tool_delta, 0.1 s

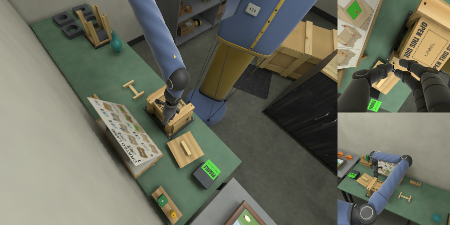R 51 814 349, -1 100 0, 46 0 89, 9, tips 0 -14 177, 15 22 178, -15 12 178. Base. Camera 1059, 6 90 43, 100 -6 0

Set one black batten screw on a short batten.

R499501513500500500497t500502499i500501501m500498499 B500500500
